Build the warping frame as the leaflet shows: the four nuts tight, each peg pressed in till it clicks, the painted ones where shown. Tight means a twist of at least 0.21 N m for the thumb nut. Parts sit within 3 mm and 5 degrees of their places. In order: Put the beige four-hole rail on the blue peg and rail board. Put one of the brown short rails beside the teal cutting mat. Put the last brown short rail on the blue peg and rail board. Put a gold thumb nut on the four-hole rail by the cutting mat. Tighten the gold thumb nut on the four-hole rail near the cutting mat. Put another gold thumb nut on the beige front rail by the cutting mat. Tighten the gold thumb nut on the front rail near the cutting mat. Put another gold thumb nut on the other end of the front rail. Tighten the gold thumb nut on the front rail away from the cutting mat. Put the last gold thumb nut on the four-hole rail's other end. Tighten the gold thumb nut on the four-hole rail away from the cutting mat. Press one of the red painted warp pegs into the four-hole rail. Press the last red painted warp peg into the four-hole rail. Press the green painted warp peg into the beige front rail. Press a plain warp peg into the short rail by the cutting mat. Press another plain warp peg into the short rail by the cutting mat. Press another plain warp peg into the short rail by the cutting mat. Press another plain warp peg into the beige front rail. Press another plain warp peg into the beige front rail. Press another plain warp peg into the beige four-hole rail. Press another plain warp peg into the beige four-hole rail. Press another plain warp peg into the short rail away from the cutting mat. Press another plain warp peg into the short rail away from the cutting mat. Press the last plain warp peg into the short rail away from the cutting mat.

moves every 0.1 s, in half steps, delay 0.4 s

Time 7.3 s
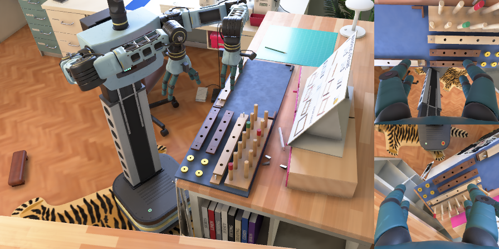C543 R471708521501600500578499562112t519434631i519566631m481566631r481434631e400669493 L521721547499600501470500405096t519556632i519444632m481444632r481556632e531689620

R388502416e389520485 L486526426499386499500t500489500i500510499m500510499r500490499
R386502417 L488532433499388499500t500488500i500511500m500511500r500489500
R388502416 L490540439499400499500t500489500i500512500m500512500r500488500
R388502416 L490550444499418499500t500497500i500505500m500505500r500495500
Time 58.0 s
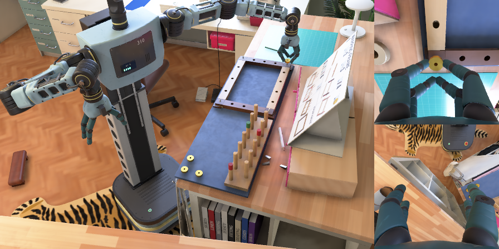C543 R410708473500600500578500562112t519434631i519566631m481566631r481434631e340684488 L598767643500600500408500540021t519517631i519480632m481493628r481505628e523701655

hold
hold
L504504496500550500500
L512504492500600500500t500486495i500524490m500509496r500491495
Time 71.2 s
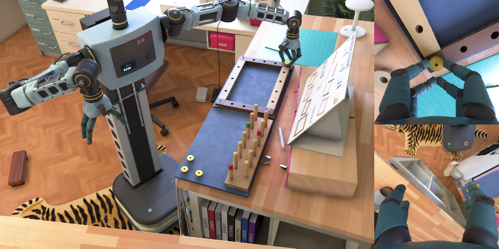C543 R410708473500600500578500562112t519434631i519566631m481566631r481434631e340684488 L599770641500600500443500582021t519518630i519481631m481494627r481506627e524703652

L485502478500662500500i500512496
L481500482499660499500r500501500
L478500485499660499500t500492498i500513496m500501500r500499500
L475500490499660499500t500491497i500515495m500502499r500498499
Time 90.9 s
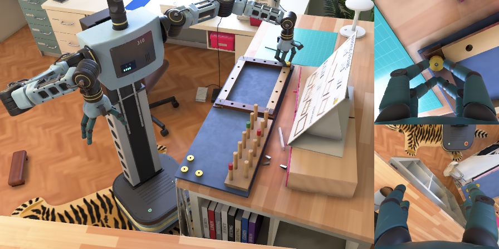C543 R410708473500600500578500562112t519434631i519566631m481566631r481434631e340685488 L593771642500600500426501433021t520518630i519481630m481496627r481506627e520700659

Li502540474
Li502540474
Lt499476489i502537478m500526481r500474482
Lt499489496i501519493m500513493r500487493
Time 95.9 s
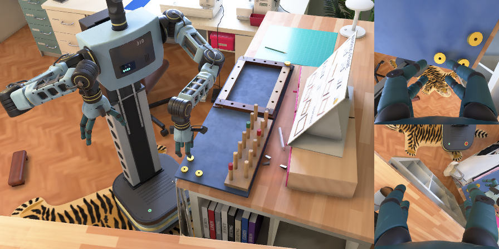C543 R409708473500600500578500562112t519434631i519566631m481566631r481434631e340685488 L471767497500600502486502401035t519525631i519474631m481475631r481525631e502718568

L501502501
hold
hold
hold
hold
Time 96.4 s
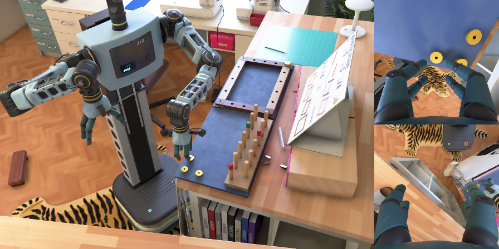C543 R409708473500600500578500562112t519434631i519566631m481566631r481434631e340685488 L470768496500600500487501401035t519525631i519474631m481475631r481525631e500718567

hold
hold
L501500504
L503500506
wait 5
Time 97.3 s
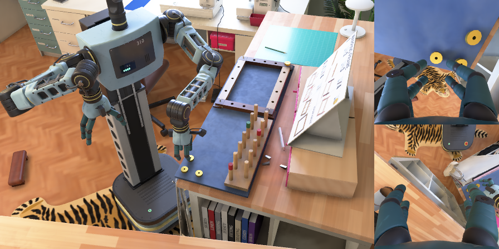C543 R409708473500600500578500562112t519434631i519566631m481566631r481434631e340685488 L470768496500600500487500401035t519525631i519474631m481475631r481525631e500718567

hold
L500518503
L501534501
L501542501499498501500
L500540503t500495500i500506500m500505500r500494500
L500530503t500489500i500512500m500511500r500488500
L501520504500500500500t500488500i500512500m500511500r500488500
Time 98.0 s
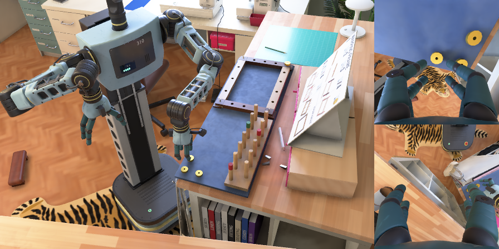C543 R409708473500600500578500562112t519434631i519566631m481566631r481434631e340685488 L471769496500600500487500401035t519525631i519474631m481475631r481525631e500718567

Lt500499500i500502500m500502500r500498500
Lt500497498i500508497m500504498r500496498
L500500503t500492496i500514494m500509495r500491495
L501488504t500490496i500515494m500512495r500488495
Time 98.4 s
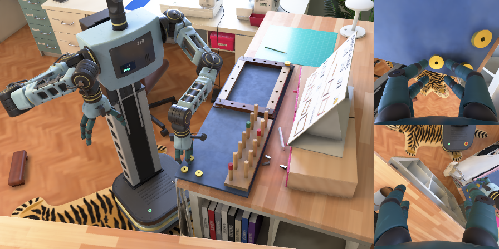C543 R409708473500600500578500562112t519434631i519566631m481566631r481434631e340685488 L471775496500600500487500401026t519521631i519479631m481479631r481521631e499721568

L508466515500494500500t500488496i500517494m500511496r500489495
L518444529500482500500r500494498
L533438557500456500500m500504499
L549444583500428500500m500503499
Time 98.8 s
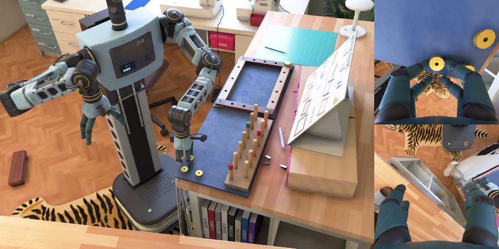C543 R409708473500600500578500562112t519434631i519566631m481566631r481434631e340685488 L471775496500600500487500401023t519520631i519481631m481486629r481513629e499721568

L563460605500416500500
L571474617500414500500
L575486624501418501500e579496607
L575494627503418500500e573492615
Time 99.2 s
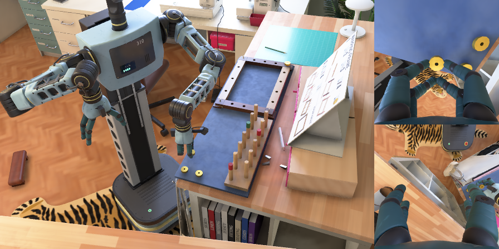C543 R409708473500600500578500562112t519434631i519566631m481566631r481434631e340685488 L473768500500600500496500400022t519519630i519481631m481493627r481506627e504719570

L573498628503416500500e564488620
L575502629504412502500
L575504629504410502500
L576502628504410502500
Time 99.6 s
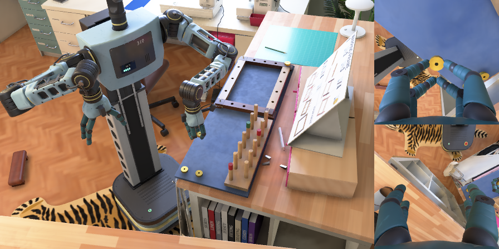C543 R409708473500600500578500562112t519434631i519566631m481566631r481434631e340685488 L483763517500600498541498409022t519519630i519481631m481493627r481506627e517721586

L573502628503408500500
L572502629503408500500
L570502631503408500500
L570502631503408500500
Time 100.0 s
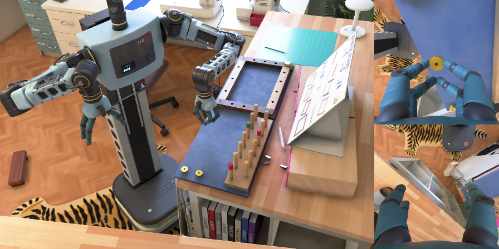C543 R409708473500600500578500562112t519434631i519566631m481566631r481434631e340685488 L495762537500600499578499438022t519519630i519481631m481493627r481506627e526720607

L566502632503408500500
L563502632503408500500
L562502633503410500500
L559502633501410501500
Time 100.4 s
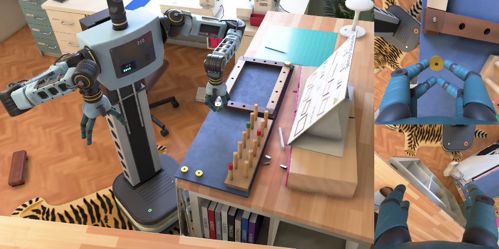C543 R409708473500600500578500562112t519434631i519566631m481566631r481434631e340685488 L507762557500600499599500483022t519519630i519481631m481493627r481506627e529716631

L557500634500410500500
L555500634500408500500
L550500635501408499500
L549500637503410500500
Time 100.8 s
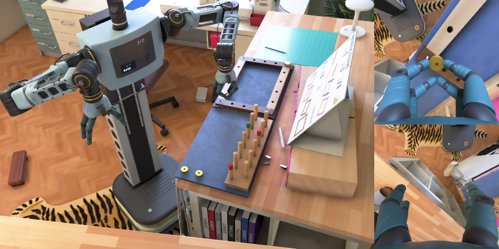C543 R409708473500600500578500562112t519434631i519566631m481566631r481434631e340685488 L517763578500600500594500534022t519519630i519481631m481493627r481506627e523703654

L549500637503410500500
L546500637500410500500e406444545
L546500637500410500500
L545502638500412500500
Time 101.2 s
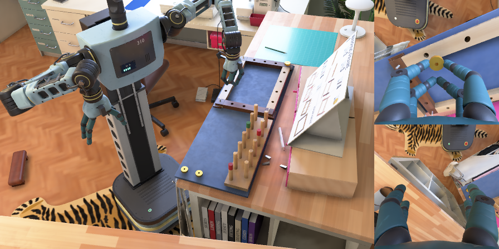C543 R409708473500600500578500562112t519434631i519566631m481566631r481434631e340685488 L527763599500600499566501575022t519519630i519481631m481493627r481506627e510686670

L546502639501416499500
L545502638501422499500
L545502638503428500500e455486514
L545502635503432500500e467496511
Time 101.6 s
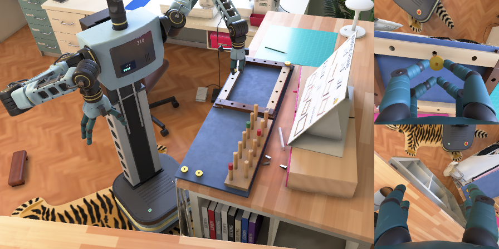C543 R409708473500600500578500562112t519434631i519566631m481566631r481434631e340685488 L533762618500600500528500596022t519519630i519481631m481493627r481506627e495676678

L542506629501432499500
L537508618501430499500
L528512593501428499500
L521514568501434499500
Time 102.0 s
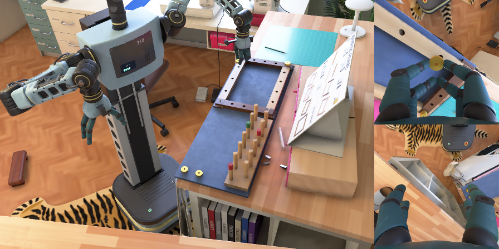C543 R409708473500600500578500562112t519434631i519566631m481566631r481434631e340685488 L542763643500600499477501597022t519519630i519481631m481493627r481506627e487672680

L511512539501452499500
hold
hold
hold
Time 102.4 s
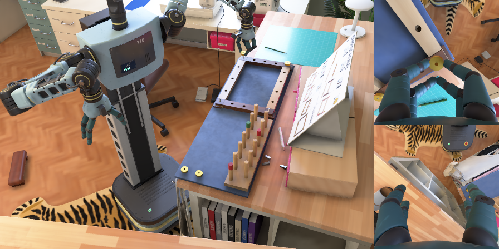C543 R409708473500600500578500562112t519434631i519566631m481566631r481434631e340685488 L548764662500600499441500581022t519519630i519481631m481493627r481506627e485673681

L499502501
hold
hold
hold
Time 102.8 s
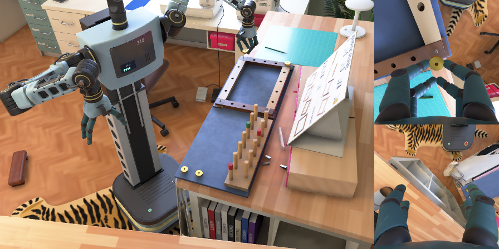C543 R410708473500600500578500562112t519434631i519566631m481566631r481434631e340685488 L550765667500600500426500567022t519519630i519481631m481493627r481506627e486673681

hold
hold
hold
Lt500490497i500518493
L496500498
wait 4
L499502501
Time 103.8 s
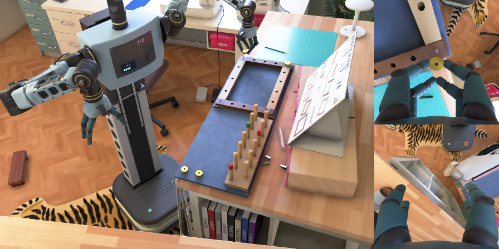C543 R410708473500600500578500562112t519434631i519566631m481566631r481434631e340685488 L550765667500600500426500567022t519519631i519481631m481493627r481506627e486673681

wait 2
L496502498500496500500
L492504497500492500500
L489504494499488501500
L488506492499486501500
L486506491499484501500
L486506491500484500500e489494502
L488508492500486500500
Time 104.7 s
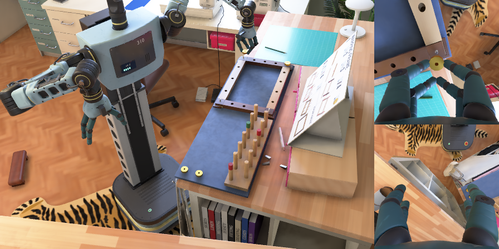C543 R409708473500600500578500562112t519434631i519566631m481566631r481434631e340685488 L549765666500600500425500566022t519519631i519481631m481493627r481506627e486672681

L490508495
L493512498
L496514498
L499516499
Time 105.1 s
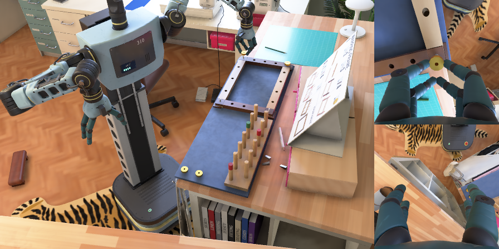C543 R409708473500600500578500562112t519434631i519566631m481566631r481434631e340685488 L548766665500600500419500559022t519519631i519481631m481493627r481506627e485672681

L500516500
L499516501
hold
hold
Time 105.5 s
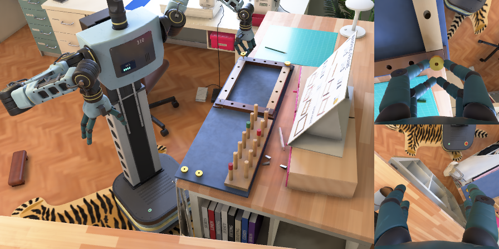C543 R409708473500600500578500562112t519434631i519566631m481566631r481434631e340685488 L547767664500600500417500556022t519519631i519481631m481493627r481506627e485672681

hold
L504504496500548500500
L509504489500598500500t500488496i500520491m500505497r500494497e497514506
L511504482500638500500i500521491m500506497e498518507
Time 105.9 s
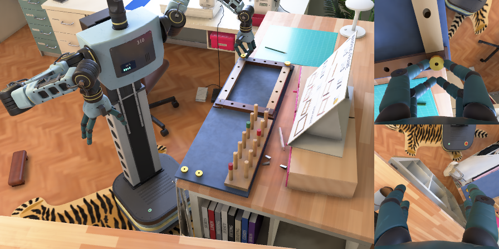C543 R410708473500600500578500562112t519434631i519566631m481566631r481434631e340685488 L547770664500600500417500556022t519519631i519481631m481493627r481506627e487673681

L508504479500652500500e497520508
L503504476501658499500r500494497e498518507
L497504476501660499500e495514507
L491504476500662500500e493510507
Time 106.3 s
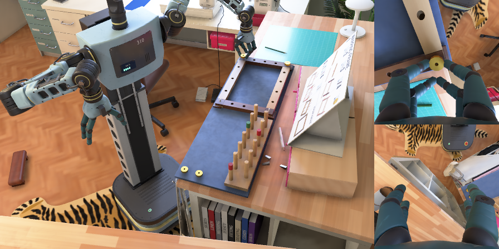C543 R409708473500600500578500562112t519434631i519566631m481566631r481434631e340685488 L548770663500600500430500572022t519519631i519481631m481493627r481506627e487674681

L485504478500662500500e485506508
L482504481500662500500e481506509
L478504485500660500500e477504510
L475504490500660500500e474502510
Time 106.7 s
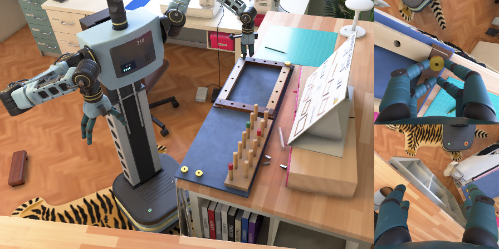C543 R409708473500600500578500562112t519434631i519566631m481566631r481434631e340685488 L549770660500600500508500600021t519519631i519481631m481494627r481506627e488677682

L472504496500660500500e471500510
L472504502500662500500e467500511
L471504507500662500500e464500511
L474504513500660500500e464500511
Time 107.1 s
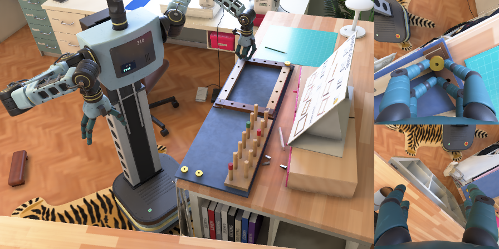C543 R409708473500600500578500562112t519434631i519566631m481566631r481434631e340685488 L547770656500600501583500556021t519519631i519481631m481494627r481506627e486679683

L478504517500660500500e466500510
L482504522499660501500e470502509
L488504525499660501500e470502509
L493504528500660500500e474506507
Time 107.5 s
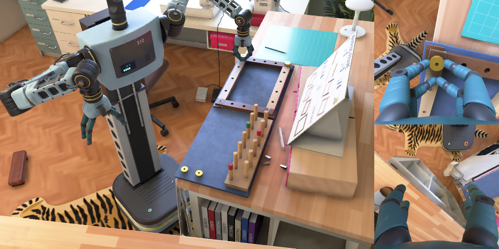C543 R409708473500600500578500562112t519434631i519566631m481566631r481434631e340685488 L543770656500600501595500470021t519519631i519482630m481494627r481506627e482680684

L499504528500660500500e478506506
L503504527500660500500e486508505
L510504526500660500500e493512504
L515504522500660500500e496512504
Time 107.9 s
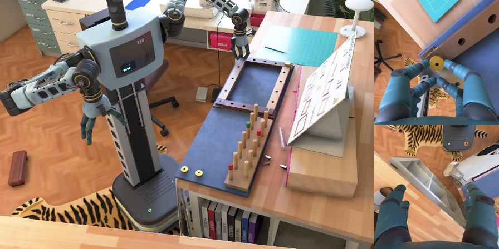C543 R409708473500600500578500562112t519434631i519566631m481566631r481434631e340685488 L540770658500600500537500407021t519519631i519482630m481494627r481506627e478680686

L519504518500662500500e504512502
L522504512500662500500e507512502
L522504507501654499500t500490497i500515494m500504498r500495498e513512499
L517504504501612499500t500497499i500505498m500501499r500498499e506508500
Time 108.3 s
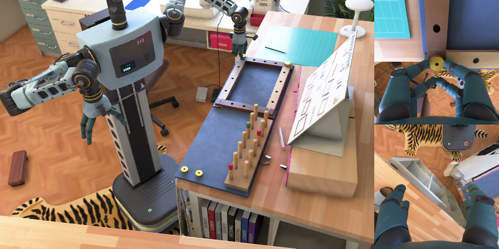C543 R409708473500600500578500562112t519434631i519566631m481566631r481434631e340685488 L540770663500600499451500413021t519519631i519482630m481494627r481506627e476682687

L507504502501558499500t500501500i500499500m500499500r500501500
L496502501500480500500t500503500i500497500m500497500r500503500
L485500498500414500500t500505500i500496500m500495500r500505500
L478500496500370500500t500506500i500495500m500489502r500512502e477482502
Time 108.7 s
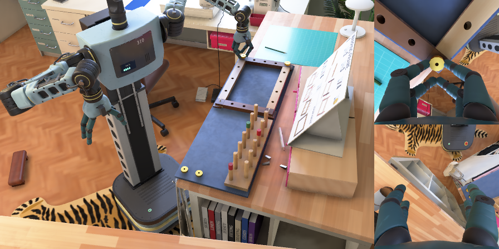C543 R409708473500600500578500562112t519434631i519566631m481566631r481434631e340685488 L543770665500600499401499483021t519519631i519481630m481494627r481506627e478685687

L476500492500350500500t500503500i500497500m500488503r500513503e477482502
L477500486500342500500m500489503r500512503e483482499
L481500482500340500500t500499500m500493502e487480498
L485502478500340500500m500495501r500505501e496480496
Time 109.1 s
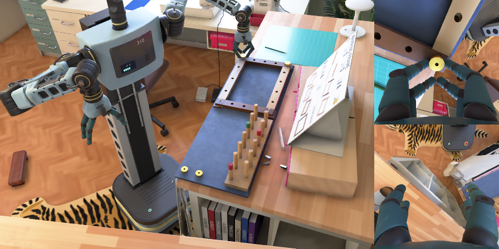C543 R409708473500600500578500562112t519434631i519566631m481566631r481434631e340685488 L544770665500600499401500490028t519522631i519478631m481491627r481509627e478685687

L491502476500340500500m500497501r500503501e503482494
L497502473500338500500e506484495
L503502476500338500500e509486495
L508502476499338499500e513488494
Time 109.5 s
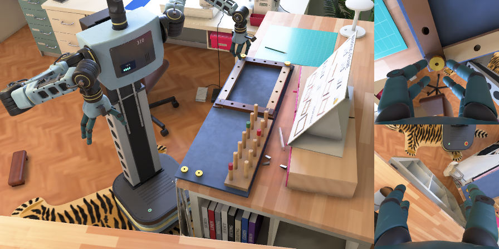C543 R409708473500600500578500562112t519434631i519566631m481566631r481434631e340685488 L540770663500600500442500419034t519525631i519475631m481479630r481522630e476683687

L512502478499340499500e517488492
L516502482499340499500e517490492
L520502487500340500500e520492492
L522502494500340500500e522494491
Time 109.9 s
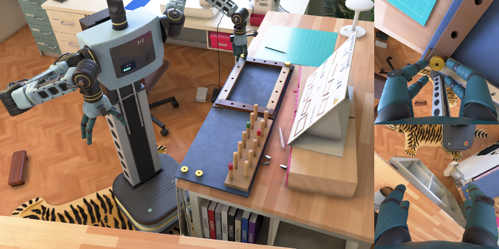C543 R409708473500600500578500562112t519434631i519566631m481566631r481434631e340685488 L540770659500600500527500404033t519525631i519475631m481476631r481524631e478680686

L524502500500338500500e519492491
L524502505500338500500e519494491
L522502510500338500500e515492492
L521502514500340500500e510490493
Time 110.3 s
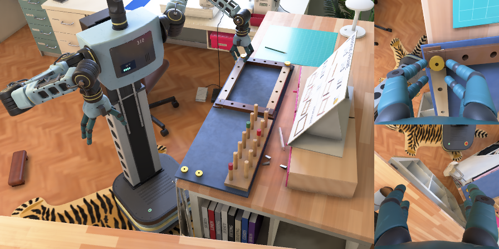C543 R409708473500600500578500562112t519434631i519566631m481566631r481434631e340685488 L542770656500600500592500461033t519525631i519475631m481476631r481525631e482679685

L518502519500340500500e507488493
L510502523500340500500e500484494
L506502524500340500500e496482496
L500502527501340499500e493478495
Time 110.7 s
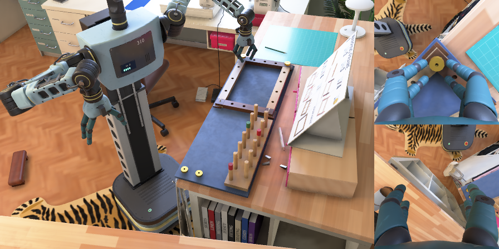C543 R409708473500600500578500562112t519434631i519566631m481566631r481434631e340685488 L546770656500600501588500548033t519525631i519475631m481476631r481525631e486679683

L495502527501340499500t500496500i500504500m500504500r500495500e490476495
L489502526500340500500e487472495
L485502522499348499500t500496500i500504500m500504500r500495500e486470494
L488500516500388500500t500496500i500504500m500504500r500496500e487476495
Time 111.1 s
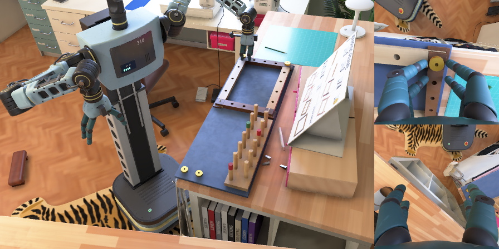C543 R409708473500600500578500562112t519434631i519566631m481566631r481434631e340685488 L549770659499600500518500598033t519525631i519475631m481476631r481525631e488677682

L491502508500436500500t500499500i500502500m500502500
Lt500495498i500510497m500509497r500491497
Lt500490496i500517494m500515494r500485494
Lt500488496i500518493m500516493r500484493
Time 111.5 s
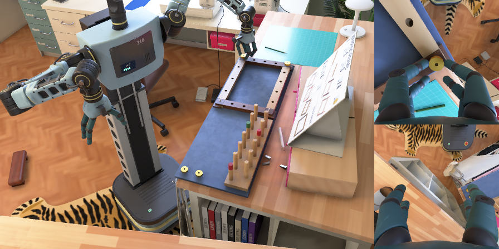C543 R409708473500600500578500562112t519434631i519566631m481566631r481434631e340685488 L548770663499600500436500576027t519521631i519478631m481479631r481520631e487674681

Lt500487496i500519493m500513495r500487495
L500500500500508500500t500485495i500522491m500510496r500490496
L504500496500550500500t500484494i500524490m500511495r500489495
L509500489500598500500
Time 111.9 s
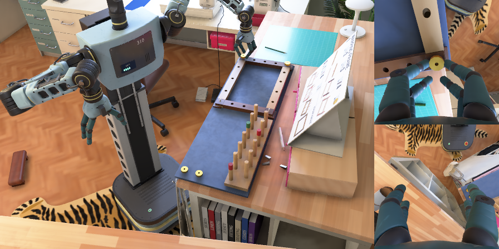C543 R409708473500600500578500562112t519434631i519566631m481566631r481434631e340685488 L547770664499600500417499556023t519520630i519480631m481484630r481515630e487673681

L511502482500634500500t499486495i500523491m500509496r500491496e497516508
L508502476500652500500t499487495i500521491m500507496r500492496e495520510
L504500475499656499500t500487496i500520492m500506497r500493497e492518510
L497500476499660499500t500488496i500519493m500506498r500494497e491514508
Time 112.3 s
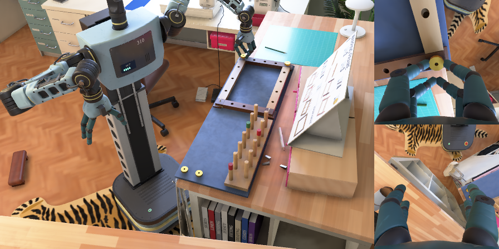C543 R409708473500600500578500562112t519434631i519566631m481566631r481434631e340685488 L547770664499600500421499561021t519518630i519481630m481494626r481505627e487673681

L491500476500660500500m500505498r500495497e488510508
L485502478500660500500t500489496i500518493m500504498r500496498e485508508
L481502479500660500500t500490497i500517494m500503499r500497499e483504508
L478502485500660500500i500516494r500498499e478502509
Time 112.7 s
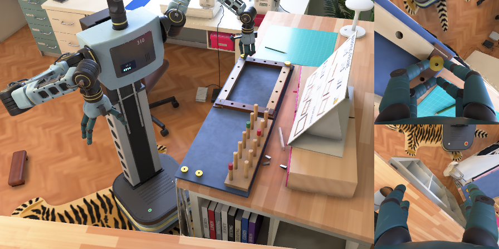C543 R410708473500600500578500562112t519434631i519566631m481566631r481434631e340685488 L549770661499600500487500599021t518518630i519481630m481494626r481505627e488677682

L475500490500660500500t500491497i500515495m500502499e474500510
L472500496500660500500r500498499e470500511
L472502502500660500500i500514495m500501499e467500511
L473502506500660500500r500499499e468500510
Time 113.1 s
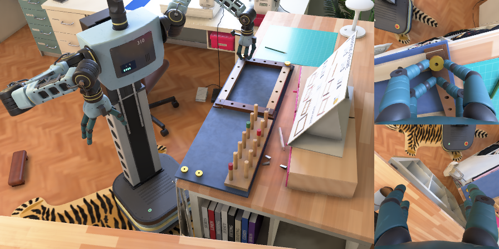C543 R410708473500600500578500562112t519434631i519566631m481566631r481434631e340685488 L547770657500600500569500572022t519519630i519481631m481493627r481506627e487679683

L474502513500660500500e466500510
L478502517500660500500i500515495m500503499r500497499e466500510
L482502522500660500500t500490497i500517494m500504499r500496499e466500510
L486502523500660500500t500489496i499518493m500505498r500495498e470502509
